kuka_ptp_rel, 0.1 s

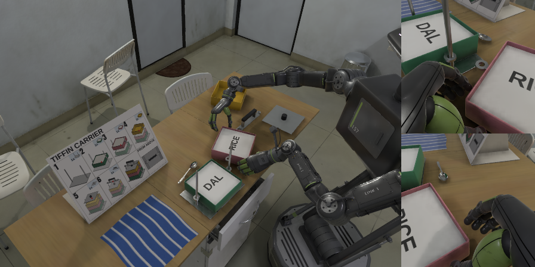R joints 10 61 -9 69 112 -60 -24, 454 -448 58, -6 60 -80, 100 10 0, 56, tips 15 11 125, 21 82 126, 4 82 125, -13 83 122, -28 85 109. L joints 49 -6 -92 86 1 -73 128, 414 -227 37, 15 -58 -80, -97 -25 0, 56, tips 15 -12 125, 21 -82 125, 4 -82 125, -12 -83 122, -27 -85 109. Torso joints 400. Base. Camera 847 570 1058, -19 -69 -69, -97 25 1

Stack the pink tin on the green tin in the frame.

R: PTP_REL {A1 0.22, A2 -0.81, A3 -0.28, A4 -0.96, A5 -0.21, A6 0.11, A7 -0.93}
L: PTP_REL {A1 -0.21, A2 -0.06, A3 0.15, A4 -0.14, A5 -0.17, A6 0.08, A7 -0.16}
L: GRIP(55.9)
